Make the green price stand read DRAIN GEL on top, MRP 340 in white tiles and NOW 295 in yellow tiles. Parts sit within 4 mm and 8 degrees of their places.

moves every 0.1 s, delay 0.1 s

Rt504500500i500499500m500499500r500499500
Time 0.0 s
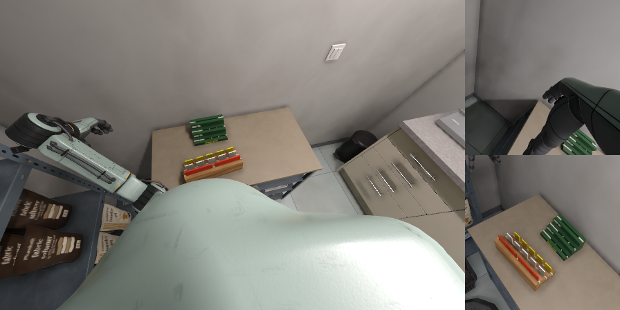C561 R363635337500600500469500595115t519487648i527625649m505626650r484626645e433634279

Rt504506501i501502499m500486501r500489502
Rt502518503i501486503m499486501r499486503
Rt500529503i502486503m498488501r496486502
Rt500528502i502486503m499486499r496485501
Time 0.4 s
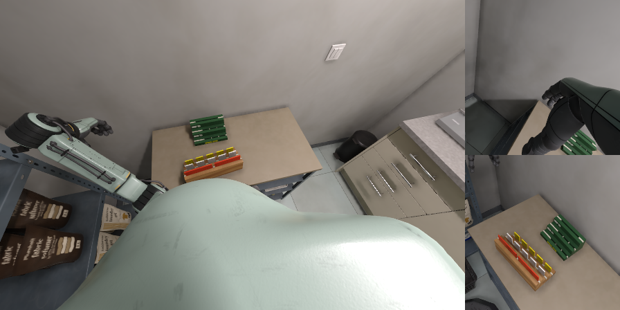C561 R363635337500600500469500595097t523499650i528617651m505613651r483614648e433634279

Rt501523499i501486501m501486499r497486501
Rt502516498i500486501m502486498r500486500
Ri500486500m501487497r501486499
Ri499486499m501487497r502486498
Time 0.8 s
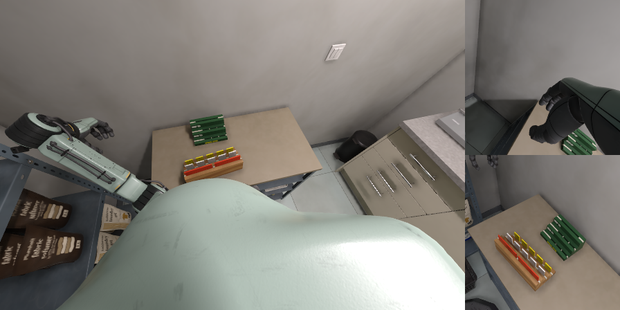C561 R363635337500600500469500595050t524528650i530599653m505596649r480596648e433634279

Ri499486499m500487497r502487498
Ri499487499m500487496r502487497
Ri499489499m500488495r501487496
Ri499489498m501488495r501487496
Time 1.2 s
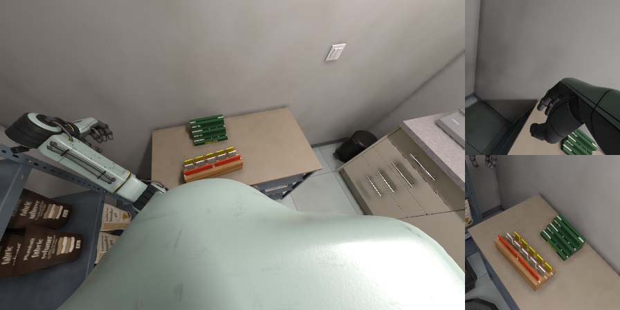C561 R363635337500600500469500595028t525531649i528580652m505577643r482576644e433634279

Ri499489498m501489494r501488495
R506503505499500498500i499489498m500489494r502488494
R516508513498501496500i500490497m500489493r502488494
R527513522497502493500i500491497m500490493r502489493
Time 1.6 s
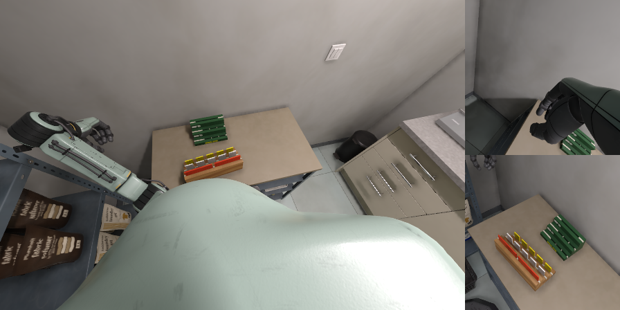C561 R365636339502600499469501595016t525531649i527567649m506564637r484562638e433634280

R535517529496502491500m501490492r501489493
R538518533495502491500m501491492r501490492
R539518533494502491500m501491492r502490492
R540517533494501492500m501492491r502491492
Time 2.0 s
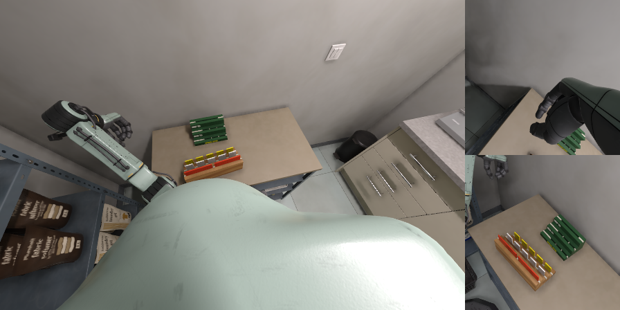C561 R380643351514599492473512596006t525531649i527560647m507551627r486548629e438635286

R540515533494501492500m500492491r501491491
R540515533494502492500m500493491r501492491
R540514533494502493500m500494490r501492491
R541514533494502494500m500494490r501493490
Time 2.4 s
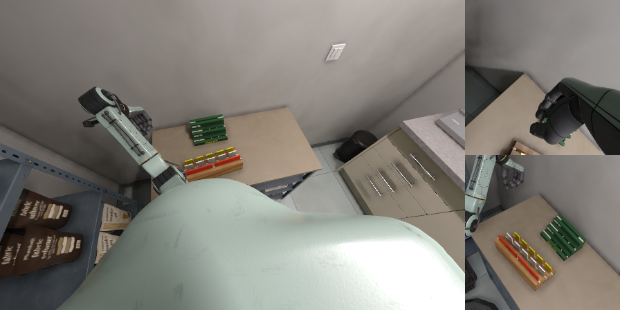C561 R398650365526595482477524594001t525531649i527560647m507541615r488537617e444634295

R541514533494501494500m500496491
R540515533493501494500m500498493r500498494
R540516533493502495500m500500495r500500496
R539519533492502495500m500500495r500500496
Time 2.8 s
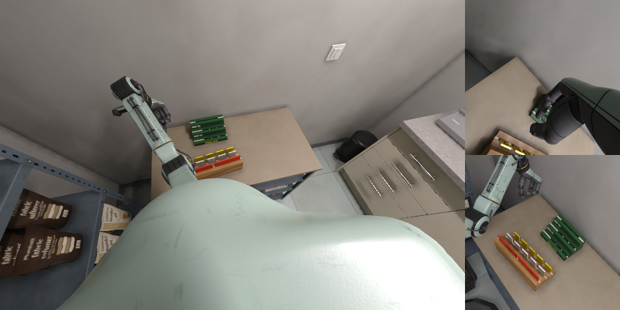C561 R417656379534590471482537591000t525531649i527560647m507536603r488531608e451631305

R538522531491502495500m500501496r500500496
R532524526491502496500m500501496r500500496
R522526519491502497500m500501496r500500496
R512522511493502497500m500501496r500501496
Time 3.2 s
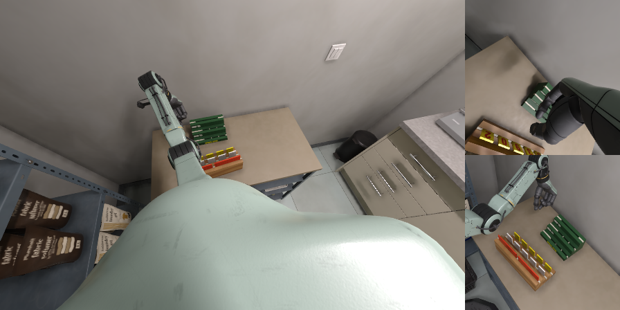C561 R432666391538582457488551585000t525531649i527560647m507537598r488531602e457623316

R504512505497501498500m500502496r500501496
R500505501m500502497r500501496
Rm500502497r500501496
Rm500502496r500501496
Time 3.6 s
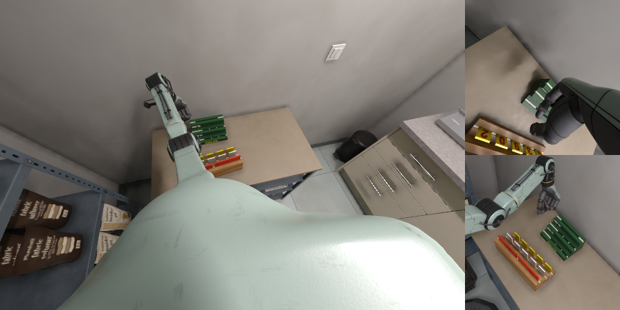C561 R435671393539578452490556583000t525531649i527560647m507540593r488532597e458618321

Rr500501496
Rm500502497r500501496
R499500500m500502497r500501496
Rr500502497
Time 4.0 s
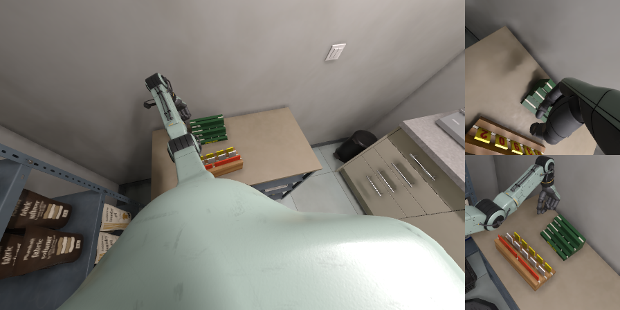C561 R434671393539579452490555583001t525531649i527560647m507542588r488534591e457618320

Rr500502497 B501500496
Rr499502497 B503500484
Rr499502496 B506500469
R502501502r500502496 B508500457
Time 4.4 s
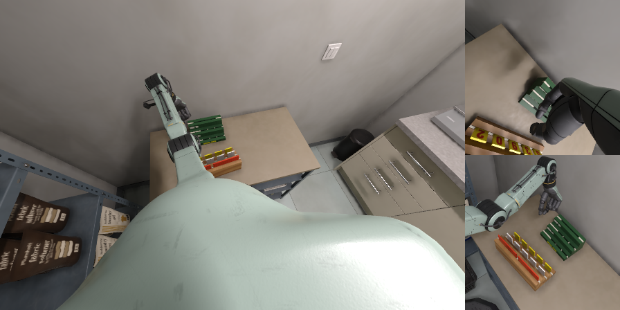C561 R434671393540579453490555583002t525531649i527560647m507543587r488536587e457618320

R503501502r500502497 B509500452
Rr500502497 B509500454
Rr500502497 B507500463
B504500477
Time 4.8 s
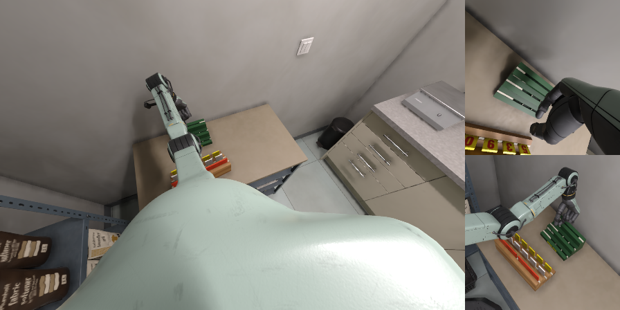C561 R435671393539579452490555583002t525531649i527560647m507543587r488539582e456618319

R498499498500500500500
R497499498
hold
R500500500
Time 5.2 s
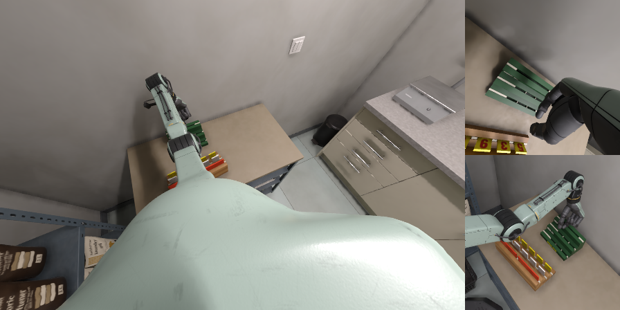C561 R434671393539579452490555583002t525531649i527560647m507543587r488540581e458618321

hold
hold
hold
hold
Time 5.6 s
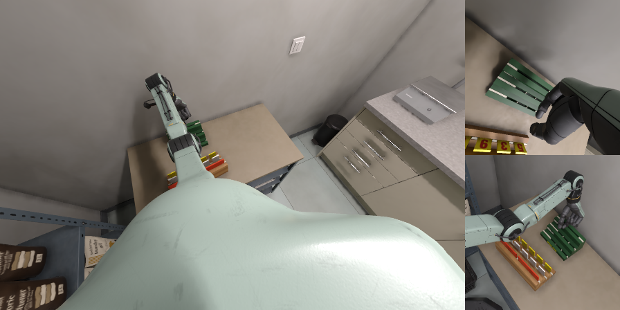C561 R434671393539579452490555583002t525531649i527560647m507543587r488540581e457618320

R495505487500500503500
R491510473500500506500
R490514465501499509500
R490514463501499513500
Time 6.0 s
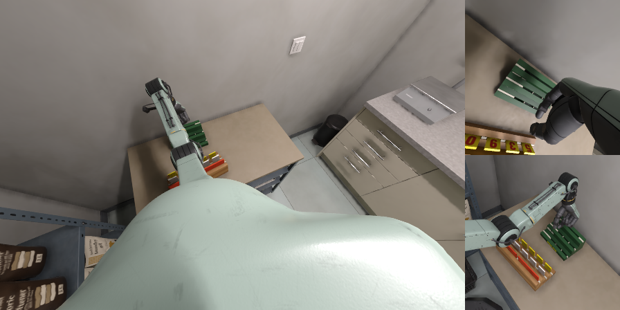C561 R431675383533582454485553583002t525531649i527560647m507543587r488540581e460629312

R489516460500499516500
R488519456500499517500
R487520453500499518500
R486520451500499518500
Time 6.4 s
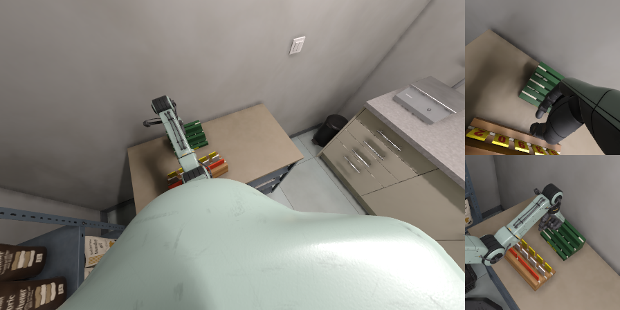C561 R425682367515588456473547584002t525531649i527560647m507543587r488540581e466642300

R485520451501499518500
R485520450501498518500
R487518455500498517500
R489516462500499515500
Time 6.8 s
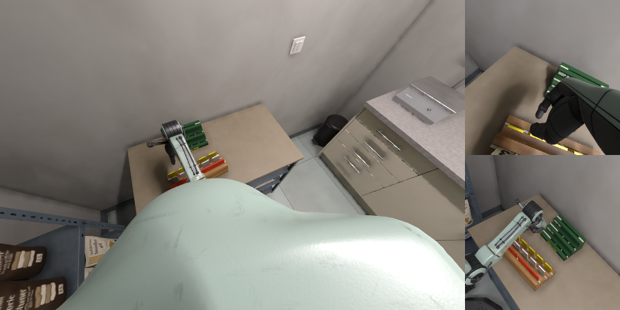C561 R417691344490590458458535584002t525531649i527560647m507543587r488540581e479658274

R492512475500500511500
R496508488499500506500
R499504497
hold
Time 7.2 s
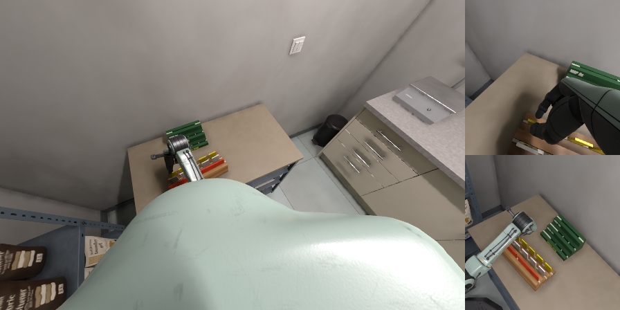C561 R414694337481589458454530584002t525531649i527560647m507543587r488540581e483661266

R500501500
hold
hold
hold
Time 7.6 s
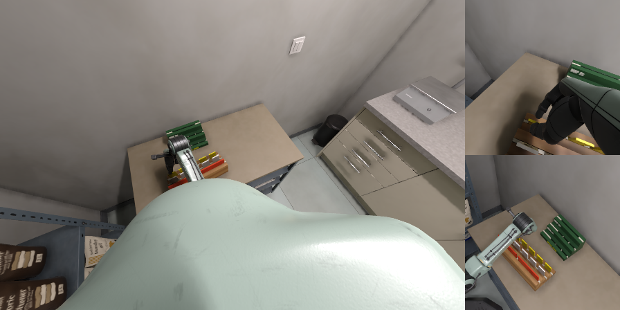C561 R414695337481588457454531584002t525531649i527560647m507543587r488540581e484661266

hold
R501508500
R501517499
R501519499
R500516500
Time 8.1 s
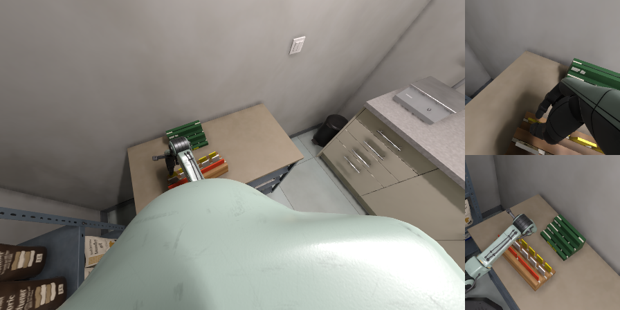C561 R415698337481588457454531583002t525531649i527560647m507543587r488540581e484661265

R500513500
R500511499501500500500
R500506500
hold
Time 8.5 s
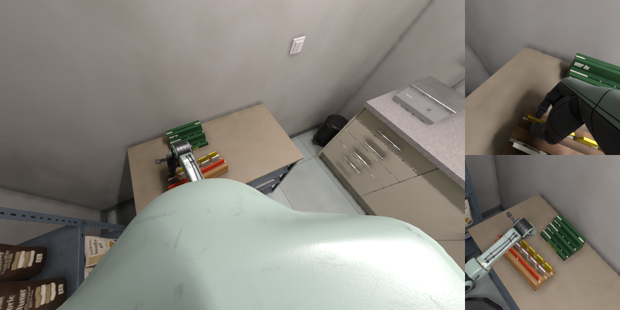C561 R415704337481589458454530584002t525531649i527560647m507543587r488540581e485662263

R500500500
hold
Rt499506500i500496498
Ri500495498
Ri500496498
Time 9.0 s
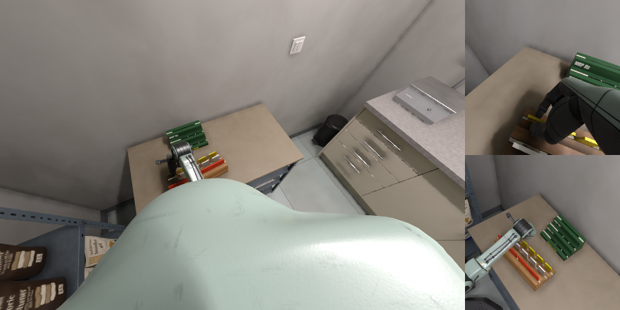C561 R415705337481589458454530584000t524532649i527559646m507543587r488540581e485662263

Ri500497498
Rt500504499
Ri499498499
Rt501505499
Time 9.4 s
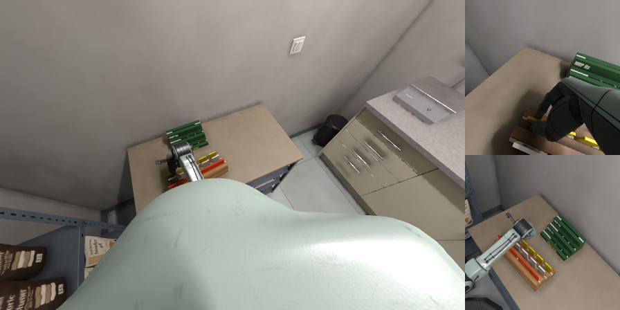C561 R415705337481589458454530584000t524535649i528556644m507543587r488540581e485662263

Rt501504500
Rt502505500
hold
hold
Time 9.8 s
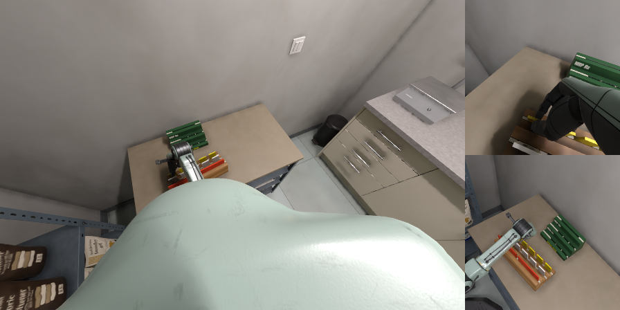C561 R415705337481589458454530584000t524537650i527557645m507543587r488540581e485662263

hold
R500490500
R500481501500499500500
R499483504500492500500
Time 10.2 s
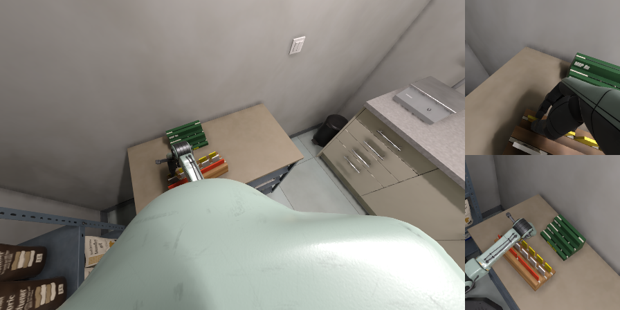C561 R415703337481589458454530584000t524537650i527557645m507543587r488540581e485662263

R498491507500485500500
R498495509500482499500
R499497509500482499500
R499498509500482499500
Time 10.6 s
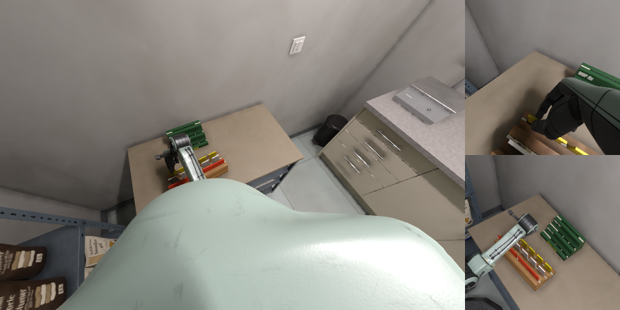C561 R414698339490589456440530574000t525537650i527557645m507543587r488540581e482660271

R499498508500481500500
R499498508501481500500
R500498508501481499500
R500498508501481499500
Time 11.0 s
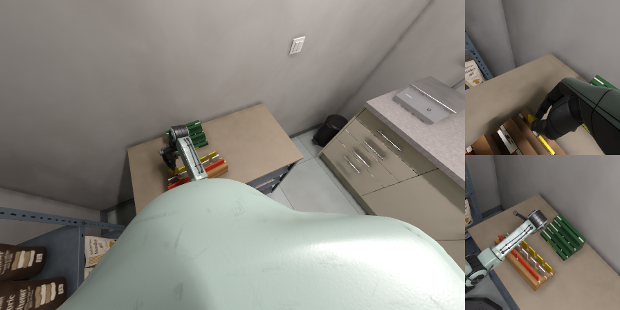C561 R415697343503589455421530554000t525537650i527557645m507543587r488540581e478656280

R500499508501481499500
R500499508500482499500
R501499508500482499500
R501499508501481499500
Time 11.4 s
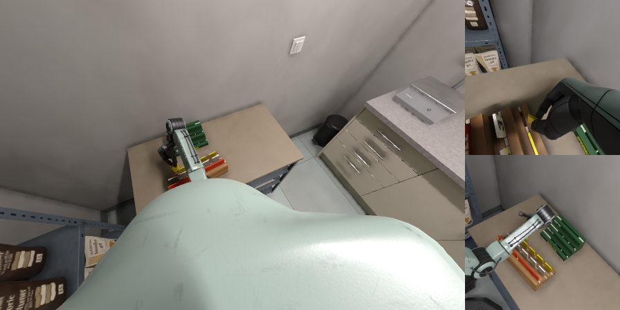C561 R416697346517589459410531530000t525537650i527557645m507543587r488540581e473651289

R501499508501481499500
R501499508501481500500
R502499507501481500500
R502499507501482499500
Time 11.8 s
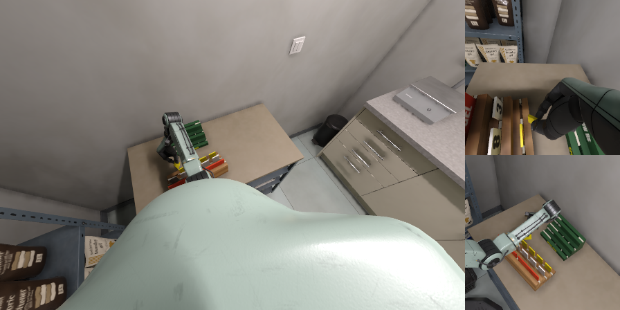C561 R417697350529590467405532503000t525537650i527557645m507543587r488540581e469645297

R502499508501482499500
R502499508501481499500
R502499508501481499500
R503500507501482499500
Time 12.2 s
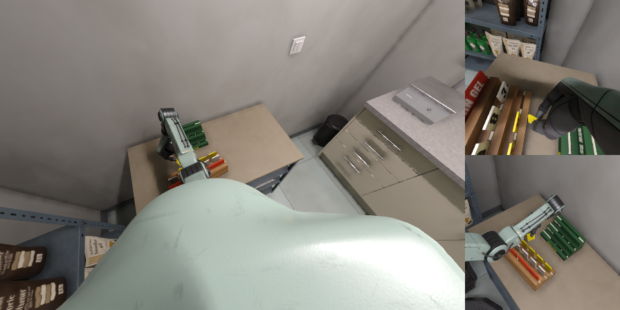C561 R418697354538590478409533476000t525537650i527557645m507543587r488540581e464639303

R503500507500482499500
R503499507501481499500
R503499508501481499500
R503500508501481499500
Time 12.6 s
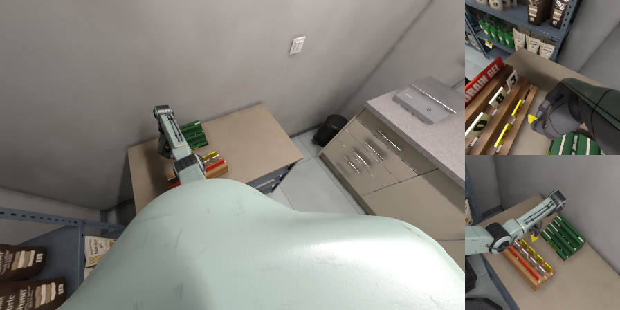C561 R419696358544589490420535452000t525537650i527557645m507543587r488540581e459633308

R503499508501481499500
R504499508501481499500
R504499507501482498500
R504499508501482499500
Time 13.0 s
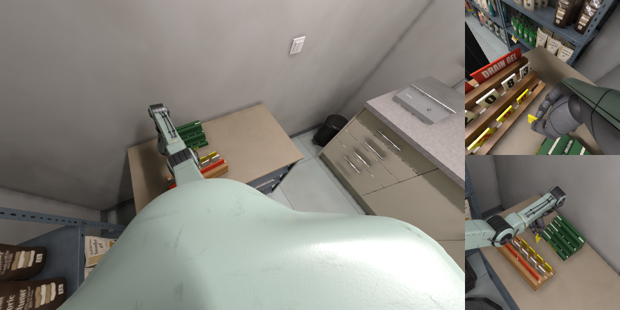C561 R421697362546589505437536431000t525537650i527557645m507543587r488540581e455628311

R504500508501481499500
R505500508501481499500
R505499508501481499500
R505499508500481498500
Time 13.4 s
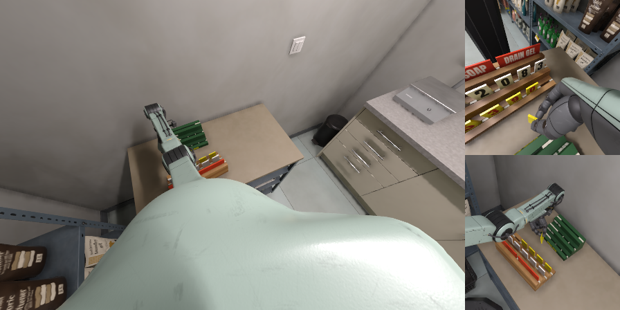C561 R423696366544588519460538417000t525537650i527557645m507543587r488540581e452625312

R505500509500481498500
R504500509501482499500
R505500509501482499500
R505499509501481499500
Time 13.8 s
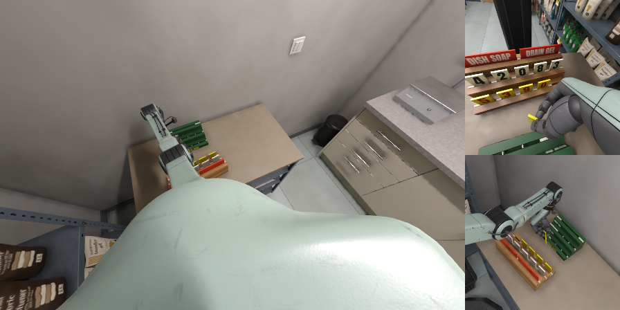C561 R425696371538587531486539409000t525537650i527557645m507543587r488540581e450624312

R505500509501481499500
R505501509501481499500
R505501510501482499500
R505501510501483499500
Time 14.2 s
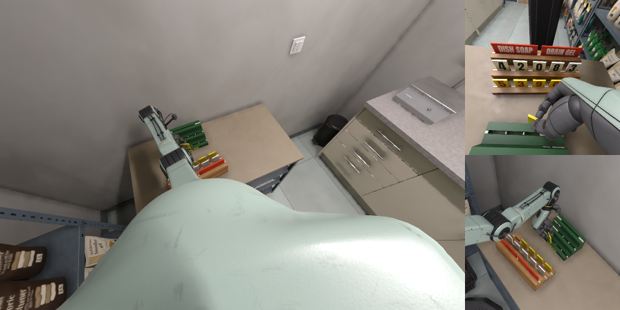C561 R427696375528586542513540409000t525537650i527557645m507543587r488540581e450626309

R504502509501484499500
R503503506501489499500
R501502503
R500502501500499499500
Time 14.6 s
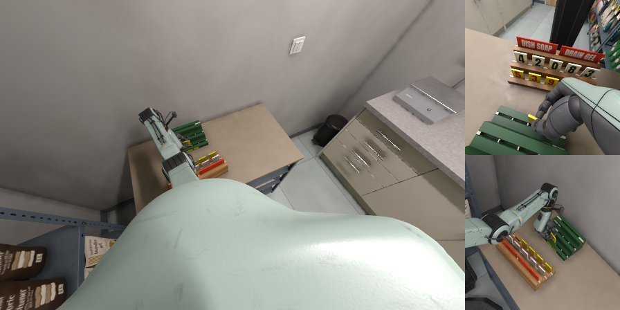C561 R428697379519585548534541415000t525537650i527557645m507543587r488540581e451629307

hold
R500500500
hold
hold
R498503500501496499500
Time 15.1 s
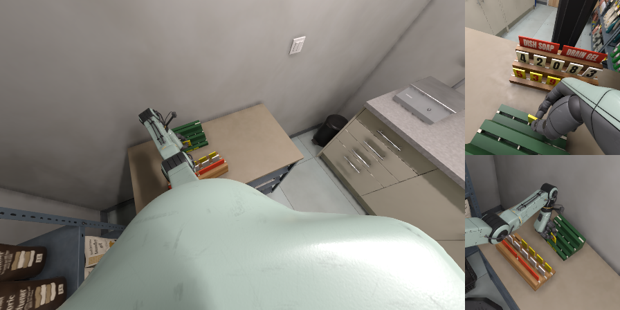C561 R428698380519585549535540415000t525537650i527557645m507543587r488540581e451629307

R496507500501493497500
R497508500501495497500
R498506501
R499506501
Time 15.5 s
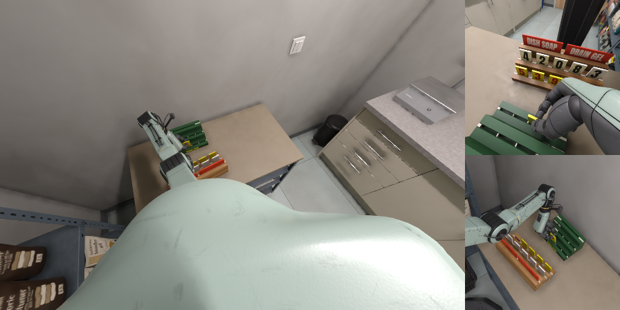C561 R427700380519584551542540418000t525537650i527557645m507543587r488540581e450629306

R500505501
R500505502
R499505503
R498506503
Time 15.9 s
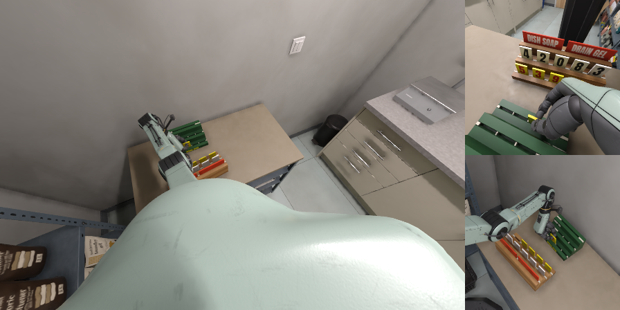C561 R427702380519584551542540419000t525537650i527557645m507543587r488540581e449627307

R498506502
R499504502500499501500
R500503501
hold
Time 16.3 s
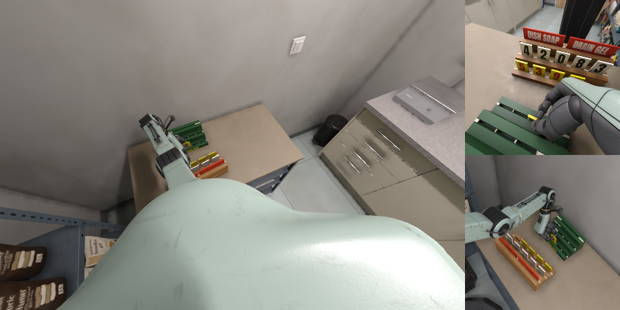C561 R426705381518584551542540419000t525537650i527557645m507543587r488540581e448624309

hold
Rt501493499i500502501
Rt503494499
Rt504494499
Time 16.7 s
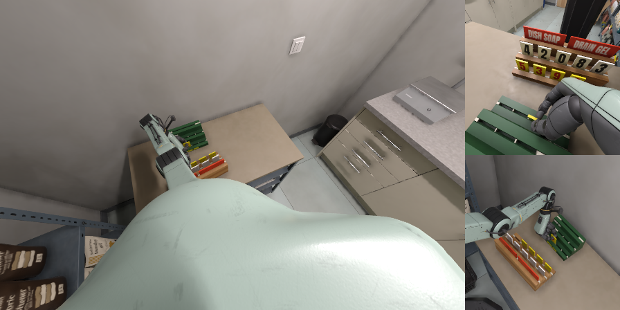C561 R426705382518584551542541419000t525536650i527557645m507543587r488540581e448624309

Rt501492500i500502501
Rt498497500
Rt497500500
Rt497503500
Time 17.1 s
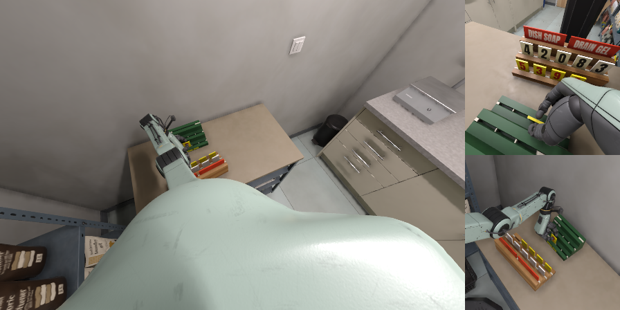C561 R426705382518584551542541419005t527527649i527560646m507543587r488540581e448624309

hold
Rt499502500
hold
hold
